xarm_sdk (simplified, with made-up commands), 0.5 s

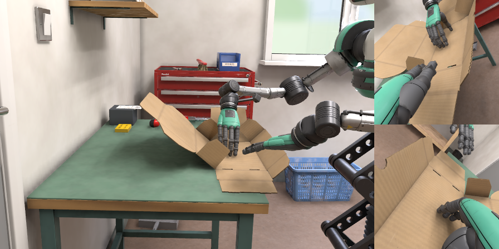R 526 -20 795, 2 3 -100, -1 100 3, 96, tips 16 -11 123, 21 106 124, 4 106 125, -13 107 122, -28 105 102. L 434 311 827, 12 -15 -98, -57 80 -19, 30, tips 56 -104 74, 27 -144 97, 4 -154 102, -17 -145 97, -40 -123 85. Base. Camera 624 1189 1152, 5 -97 -22, -100 -6 2
right.set_servo_cartesian([526.2, -20.0, 795.3, 178.5, 0.9, -179.2])
right.set_gripper_position(850)
right.move_thumb(15.5, -10.6, 122.7)
right.move_index(21.3, 105.9, 124.1)
right.move_middle(3.9, 105.9, 125.2)
right.move_ring(-12.9, 106.8, 121.9)
right.move_little(-28.4, 104.5, 102.1)
left.set_servo_cartesian([433.8, 311.1, 827.3, -169.3, 0.6, -144.7])
left.set_gripper_position(265)
left.move_thumb(55.7, -103.7, 73.9)
left.move_index(26.5, -143.6, 96.9)
left.move_middle(3.9, -153.6, 101.9)
left.move_ring(-17.2, -144.7, 97.3)
left.move_little(-39.9, -123.1, 85.3)
base.move(0.0, 0.0, 0.0)

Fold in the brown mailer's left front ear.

right.set_servo_cartesian([525.7, -22.1, 789.0, 178.8, 0.6, -179.0])
right.set_gripper_position(766)
right.move_thumb(13.6, -7.5, 122.7)
right.move_index(21.3, 105.8, 124.2)
right.move_middle(4.7, 104.4, 125.9)
right.move_little(-28.4, 104.8, 102.5)
left.set_servo_cartesian([324.8, 342.0, 786.0, -164.6, 0.0, -145.4])
left.set_gripper_position(260)
left.move_thumb(55.7, -103.7, 73.8)
left.move_middle(3.8, -153.1, 102.2)
left.move_little(-39.9, -123.2, 85.4)
